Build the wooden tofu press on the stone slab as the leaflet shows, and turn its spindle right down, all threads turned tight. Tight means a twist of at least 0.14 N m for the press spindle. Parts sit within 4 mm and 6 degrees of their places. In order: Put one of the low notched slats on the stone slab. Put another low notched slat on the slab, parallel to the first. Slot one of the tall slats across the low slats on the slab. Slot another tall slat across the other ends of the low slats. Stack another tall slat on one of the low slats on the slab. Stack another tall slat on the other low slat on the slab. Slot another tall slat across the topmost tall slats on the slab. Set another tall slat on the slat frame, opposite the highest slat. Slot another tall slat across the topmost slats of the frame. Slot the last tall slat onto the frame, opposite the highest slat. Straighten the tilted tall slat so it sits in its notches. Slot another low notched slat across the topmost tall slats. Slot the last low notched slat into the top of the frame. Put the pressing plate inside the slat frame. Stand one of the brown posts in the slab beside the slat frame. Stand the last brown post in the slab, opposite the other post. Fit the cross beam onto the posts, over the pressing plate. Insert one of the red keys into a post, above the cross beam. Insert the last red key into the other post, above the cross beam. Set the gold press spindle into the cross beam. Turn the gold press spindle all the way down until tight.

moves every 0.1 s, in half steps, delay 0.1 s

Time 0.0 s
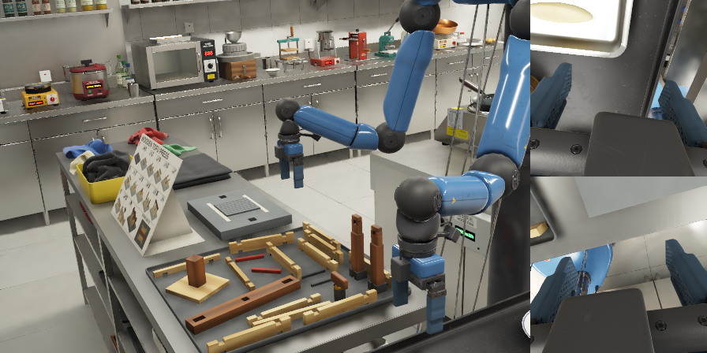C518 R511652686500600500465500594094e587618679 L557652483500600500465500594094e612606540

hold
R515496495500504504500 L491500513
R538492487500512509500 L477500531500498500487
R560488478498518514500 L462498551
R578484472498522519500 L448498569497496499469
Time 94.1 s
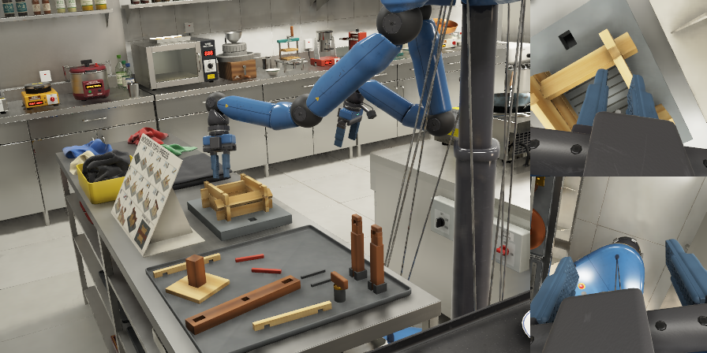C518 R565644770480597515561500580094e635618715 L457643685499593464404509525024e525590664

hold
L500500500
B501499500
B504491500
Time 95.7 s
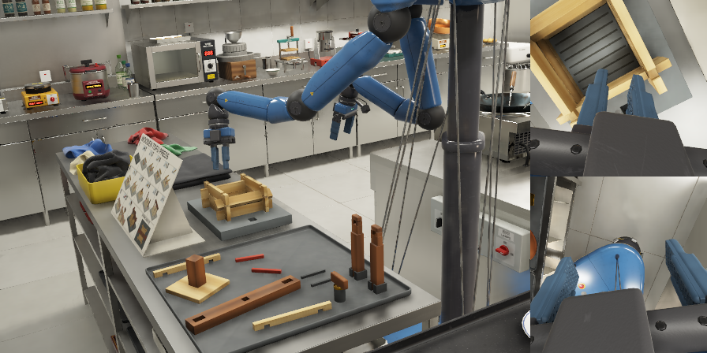C518 R564644793480597516561500579094e634618739 L455643708499593463404508525024e523590688

hold
hold
hold
L508504485490516493500 B500500500
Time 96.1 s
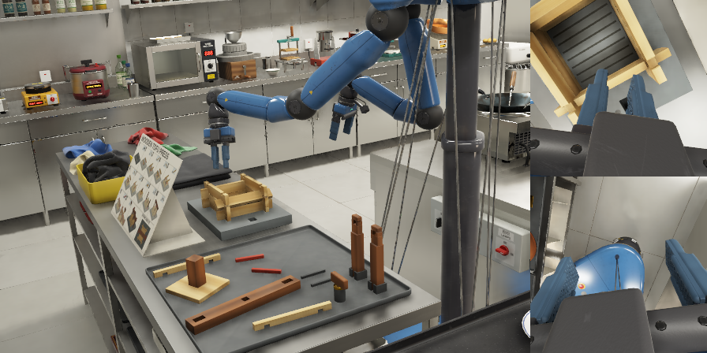C518 R564644794480597515561500579094e634618739 L455643710499593463404509525024e523590688

L517512479480532485500
L523518474472544478500
L526518466468550473500
L529520458464554466500
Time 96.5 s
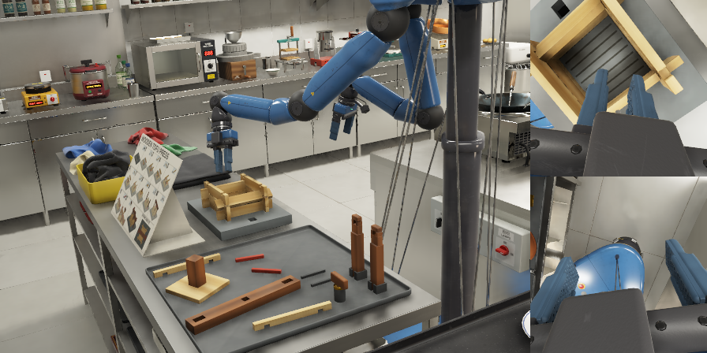C518 R564645795480597515561500579094e634618739 L458646705499586449415526546024e526592689

L529520453462554462500
L529520453463550460500
L528518460465544459500
L523514469469536462500
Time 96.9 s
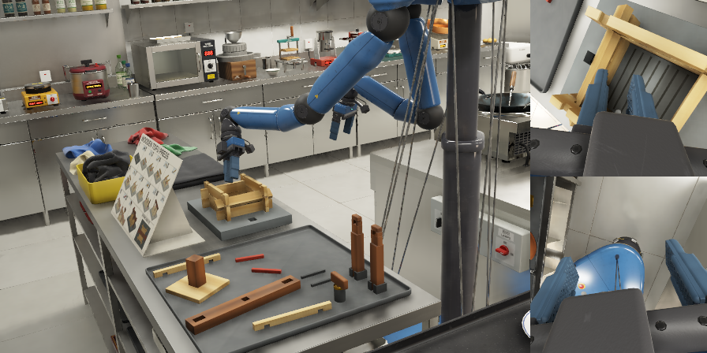C518 R564644794480597516561500579094e634618739 L465651695497569428451562561024e530595690

L518510476475526470500
L512506488485514483500
L505502496
hold
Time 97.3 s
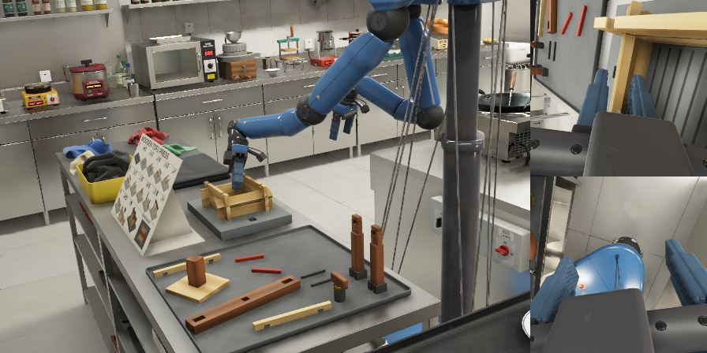C518 R564644795480597515561500579094e634618739 L468653691496558419474578557024e530595691

hold
L499504498
L500510496
L500516491499498498500
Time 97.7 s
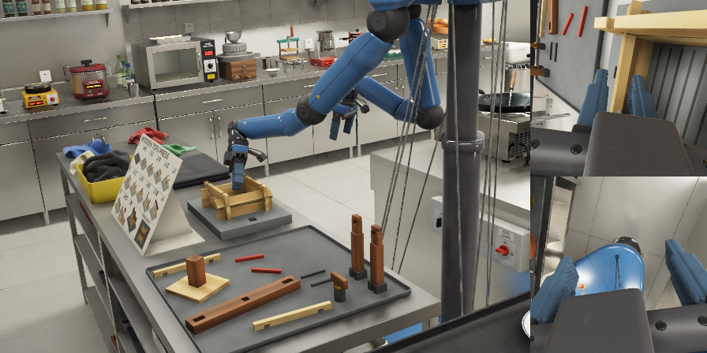C518 R564644794480597516561500579094e634618739 L468653690496558419474578557024e530594691

L499518487
L498516486
L500518482498500501500
L501516479
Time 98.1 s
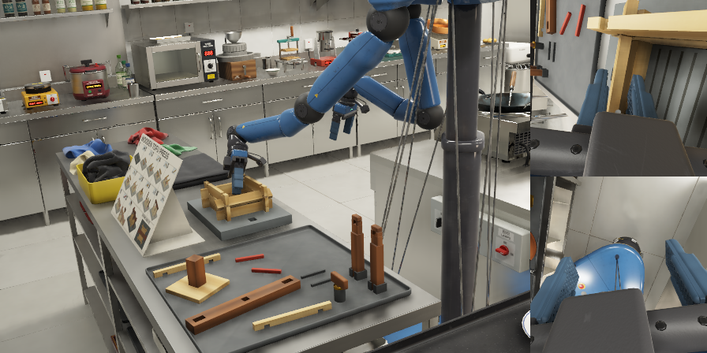C518 R564644794480597516561500579094e634618739 L468657687497558418474578556024e529594691

L499514478
L499512483
L499510487
L498504492
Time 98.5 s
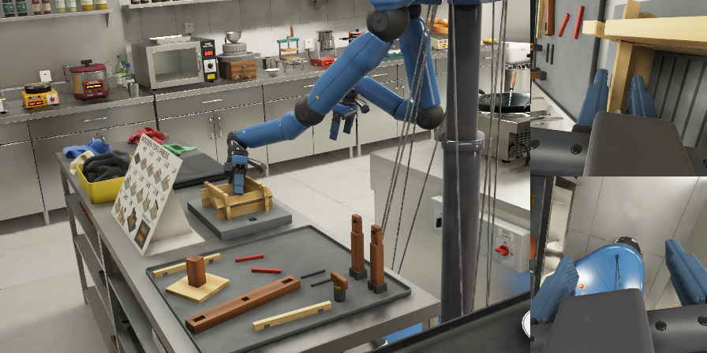C518 R564644794480597516561500579094e634618739 L468660683497557418474579556024e529595689

L501500497
hold
L502500499500500500476
hold
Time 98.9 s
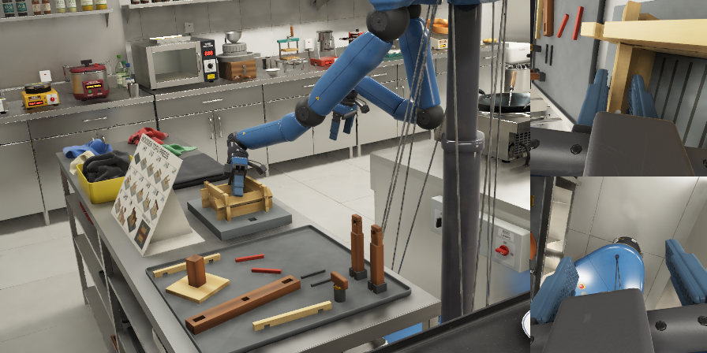C518 R564644794480597516561500579094e634618739 L468661683497557418474579556024e529595688

hold
hold
hold
hold
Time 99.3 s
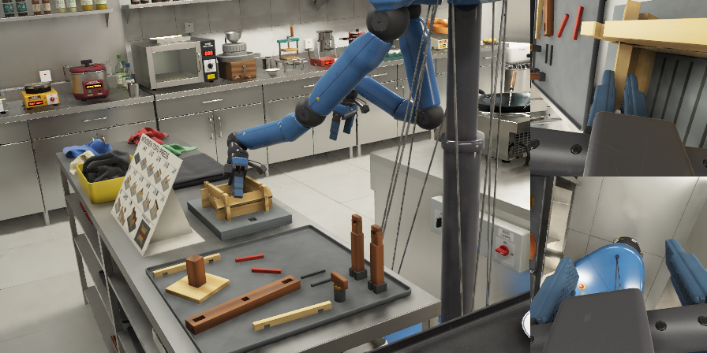C518 R564644794480597516561500579094e634618739 L468661683497557418474579556011e529596688

L500500500503500501500
L500498500509500505500
L500498500517500508500
L500498500523500511500
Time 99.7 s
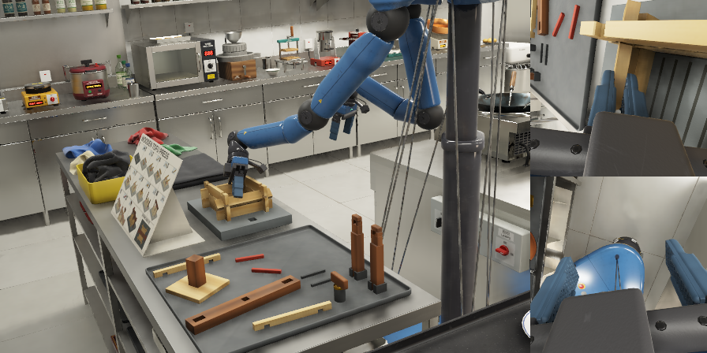C518 R564644794480597515561500579094e634618739 L468661683495563422471574561011e533600685

L500496500526500512500
L500496500528500513500
L500496500528500513500
L500496500528500513500
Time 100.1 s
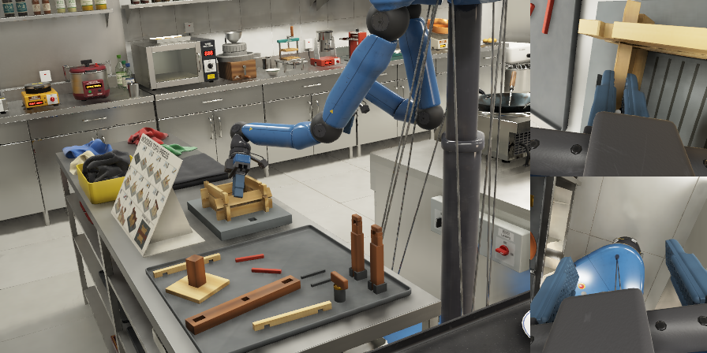C518 R564644794480597516561500579094e634618739 L468660683488577437465556575011e542608677

L500498500528500513500
L500498500526500512500
L502498499525500510500
L501500497525500510500
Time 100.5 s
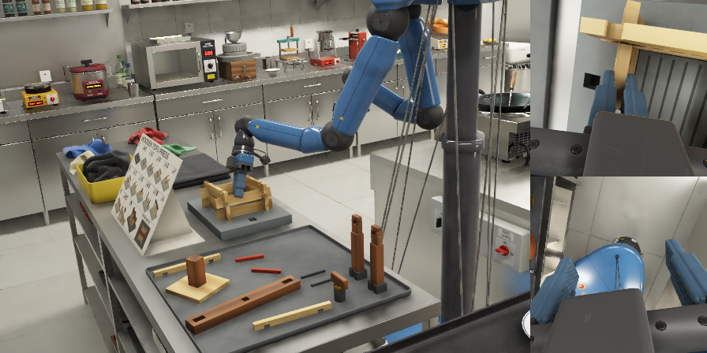C518 R564644794480597516561500579094e634618739 L468659683481587454461536585011e548613670

L501502497523500511500
L502502499523500511500
L501500497520500510500
L501502497519500509500
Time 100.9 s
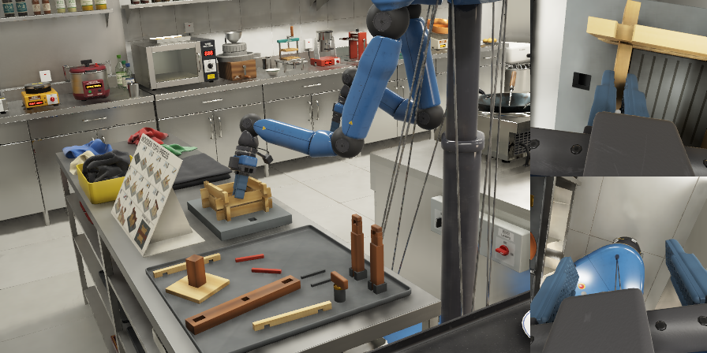C518 R564644794480597516561500579094e634618739 L468660682473591470458517589011e555616665

L502502499519500509500
L500502500515500508500
L501502497512500507500
L501500497509500505500
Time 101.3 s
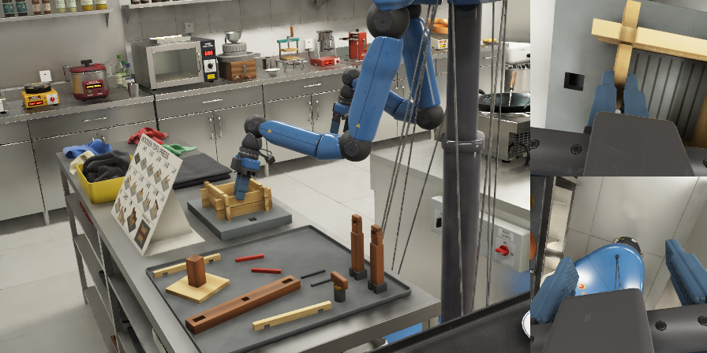C518 R564644794480597516561500579094e634618739 L468660682467593481458503591011e559618661

L500502500508500503500
L500502500
L500502500
hold
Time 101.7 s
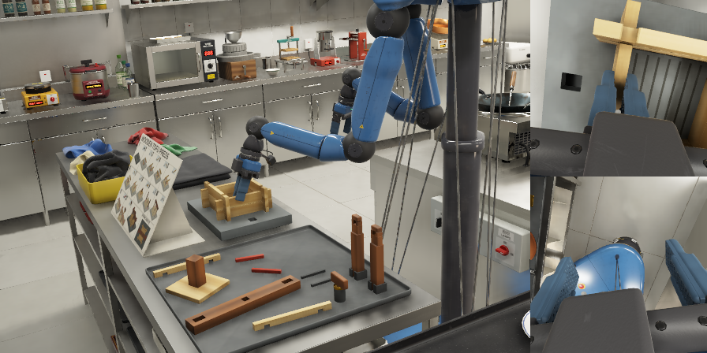C518 R564644794480597516561500579094e634618739 L468661682466593485458500591011e560618660

hold
L500502500500500500516
hold
hold
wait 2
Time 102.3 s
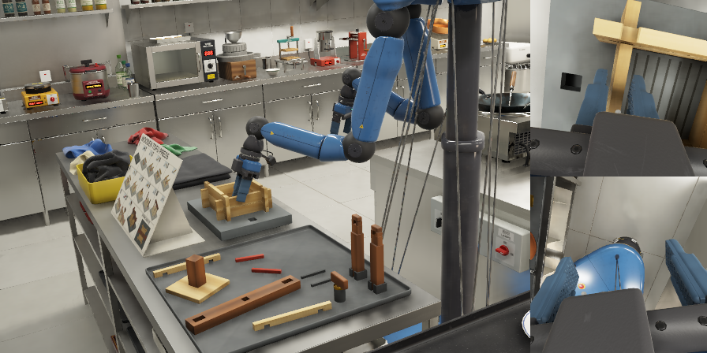C518 R564644794480597516561500579094e634618739 L468661682466593485458500591027e560618660

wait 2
L502498499
L503488501
L506476504
L510466502
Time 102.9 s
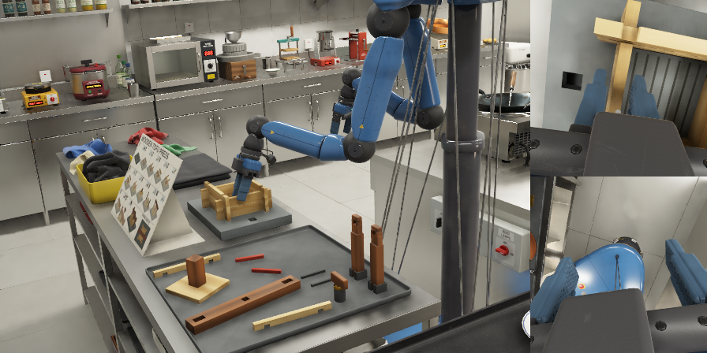C518 R564644794480597516561500579094e634618739 L469658682466593485458500591027e561618660

L512460497
L513462481
L518474458501500497500
L523490432501500493500
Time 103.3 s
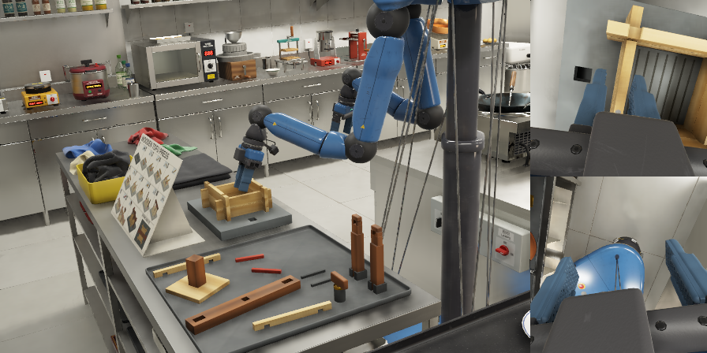C518 R564644794480597515561500579094e634618739 L472651678467593485458499591027e563619659

L527504408503500492500
L533514392503502492500
L536516384503502492500
L538518378503500492500
